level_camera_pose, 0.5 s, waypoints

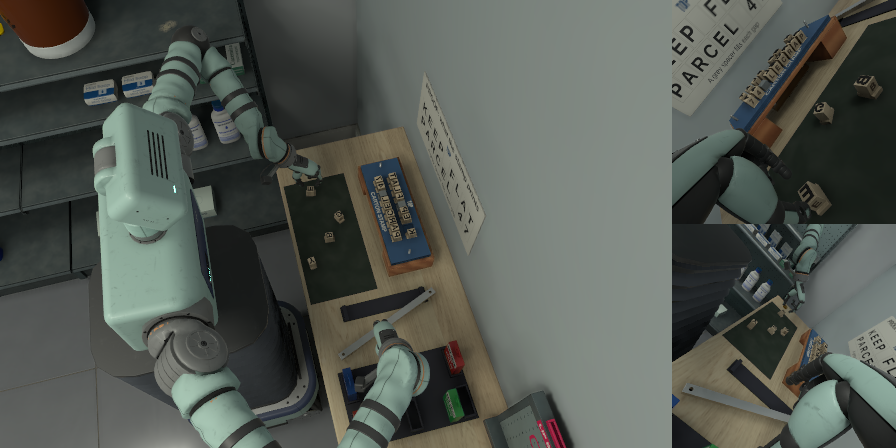R 48 1143 298, 0 100 0, -15 0 99, 60, tips 13 -11 103, 13 88 104, 5 36 63. L -126 1269 773, 0 100 0, -100 0 -1, 17, tips 12 -19 104, 13 -60 106, 5 -37 62. Base. Camera 1321, -4 89 45, 100 4 0
R512786324500600500485500599060t500500500i500500500m500500500 L469817443500600500400500499017t500500500i500500500m500500500 B500500500

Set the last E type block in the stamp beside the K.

Ri501501500 L469822443500600500400500499016
